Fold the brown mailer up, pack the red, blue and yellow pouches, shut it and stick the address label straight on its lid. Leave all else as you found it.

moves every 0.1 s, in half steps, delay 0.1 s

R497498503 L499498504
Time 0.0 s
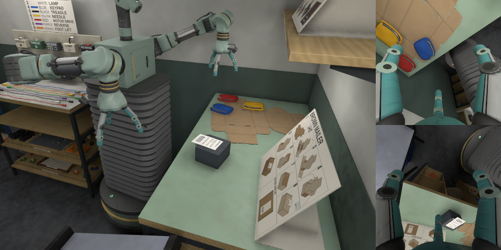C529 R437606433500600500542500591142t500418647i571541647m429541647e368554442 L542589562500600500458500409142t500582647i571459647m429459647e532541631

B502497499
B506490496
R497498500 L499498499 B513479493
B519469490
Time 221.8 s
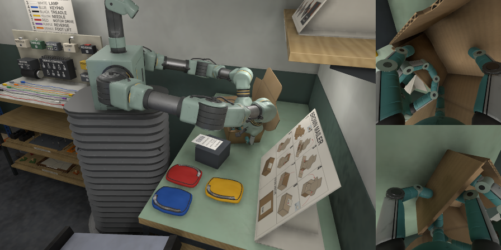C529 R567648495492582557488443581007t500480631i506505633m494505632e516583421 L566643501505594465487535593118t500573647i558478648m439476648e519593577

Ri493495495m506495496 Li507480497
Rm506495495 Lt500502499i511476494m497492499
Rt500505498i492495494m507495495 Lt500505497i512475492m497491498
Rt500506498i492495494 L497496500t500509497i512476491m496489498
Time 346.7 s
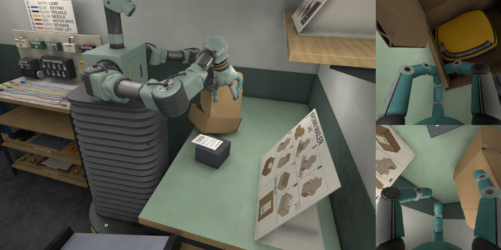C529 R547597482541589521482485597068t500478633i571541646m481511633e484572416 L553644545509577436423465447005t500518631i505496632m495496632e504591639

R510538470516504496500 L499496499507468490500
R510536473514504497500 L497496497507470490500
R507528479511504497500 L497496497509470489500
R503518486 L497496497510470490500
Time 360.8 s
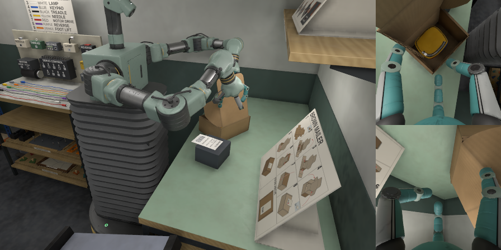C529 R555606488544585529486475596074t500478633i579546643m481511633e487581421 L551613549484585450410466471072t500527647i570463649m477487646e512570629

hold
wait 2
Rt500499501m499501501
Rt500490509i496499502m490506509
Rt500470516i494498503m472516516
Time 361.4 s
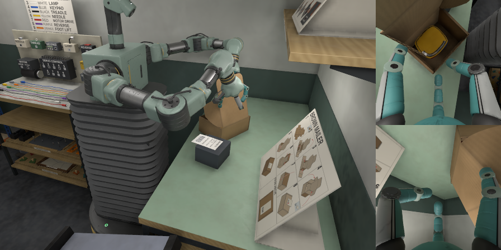C529 R555606488544585529485475596074t500478633i579545643m481511633e487581421 L551613549484585450410466471070t500527647i568465650m477487646e512570630

Rt500450513i492496503m461522513
Rt500453504i492496503m459524504
Rt500470498i493498503
Rt500487497
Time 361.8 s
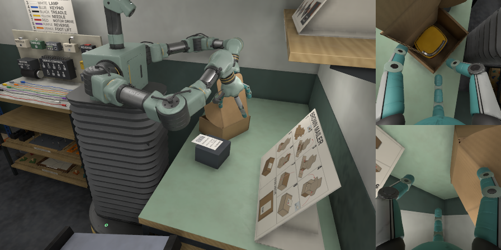C529 R555606488544585529485475596140t500425648i576541645m437536649e487581421 L551613549484585450411466471070t500527647i568465650m477487646e512570630

Ri494500503
Rt500499500i493500503
Rt500510500i489497502m505497500 L500498500
Rt500514500i485494501m510494499 L514498506
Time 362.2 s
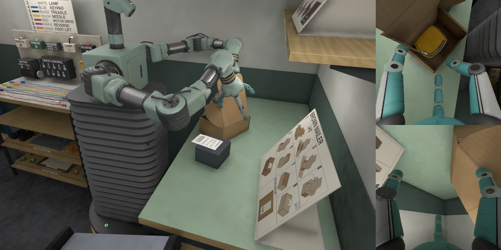C529 R555606488544585529485475596142t500417646i576541645m430541647e487581421 L551613549484585450411466471070t500527647i567465650m477487646e512570630

Rm509494500 L527498510
Rt500507499i488496500m509495499 L534498514
R496494493t500505500i488496500m510494500 L531498514
R493484476t500505500i488495500m510494500 L520496509
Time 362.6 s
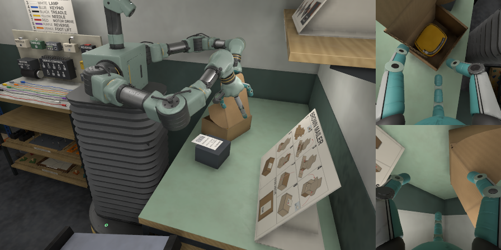C529 R555606488544585529486475596122t500432646i562533646m440534647e487581421 L555613550484585450410466471069t500527647i567467651m477487646e513569628

R486472460500500500500t500505500i488495500m510494500
R478464449496496501500t500506500i489494500m510494500
R463464452489486503500t500507500i489494500m510494500
R445468464479474504500t500508500i489494500m510494500
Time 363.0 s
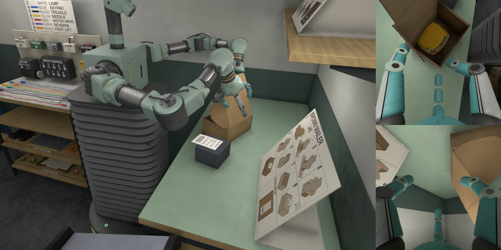C529 R553603483544585529485475596097t500439647i547527646m453527647e485579417 L558613552484585450410466471069t500527647i567468651m477487646e514569627

R428472478469462506500t500509500i489494500m511494500 L497498500
R418474486463456506500t500509500i490494500m511494500
R415476488460452508500t500509500i490494500m511494500
R414476490460452508500t500512500i490494500m511494500
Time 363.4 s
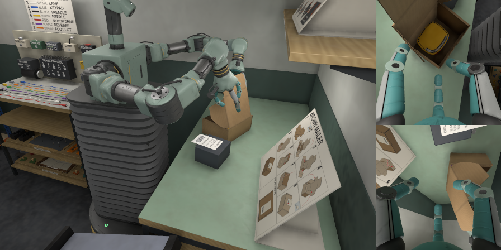C529 R543598478537590522468490594071t500449647i534520646m465520647e481570413 L558613552484585450410466471069t500527647i567468651m477487646e514569627

R415478491460450508500t500512500i491495500m506497500
R418480494462446507500t500512500i496498500m505497500
R426482497465440504500t500512500i497498500m503498500
R441486503469434503500t500502499i497498499m503498499
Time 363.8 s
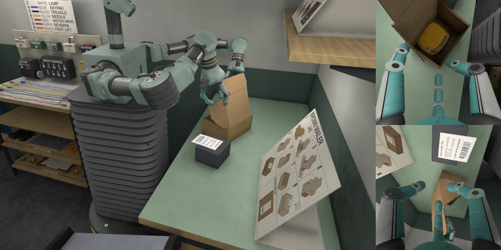C529 R527594476527596509438511577045t500465647i524514646m475514647e477556412 L558613552484585450410466471069t500527647i567468651m477487646e514569627

R453490507473430501500t500510497i484491494m516491494
R463494511477426500500t500505500i499500500m501500500
R469496514479426498500t500512497i489494495m512493495
R473498515482424499500t500500502i507504503m493504503
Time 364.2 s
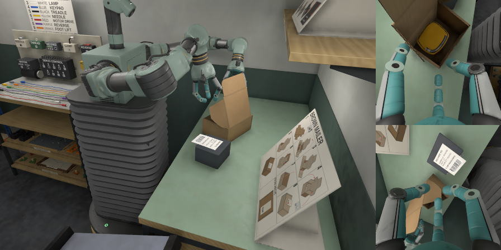C529 R519593477525597504415520548025t500474645i515509644m484509644e476551412 L558613552484585450410466471069t500527647i567468651m477487646e514569627

R477496517482424499500
R479496518483424500500t500496502
R480498520484424499500
R482498521484424499500
